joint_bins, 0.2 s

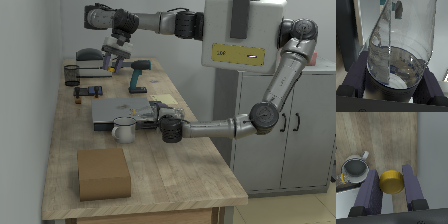R joints 96 77 -88 130 73 -88 -167, 442 -378 303, 40 -15 -91, 56 -75 36, 30. L joints 43 -8 -77 65 -49 75 -12, 284 -247 100, -82 -58 0, -7 10 99, 56. Torso joints 433. Base. Camera 1784 320 707, -88 -31 -35, -35 94 3

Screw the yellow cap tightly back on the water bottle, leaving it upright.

128 128 128 128 128 128 128 64 130 128 127 129 129 126 138 146 128 128 128 128
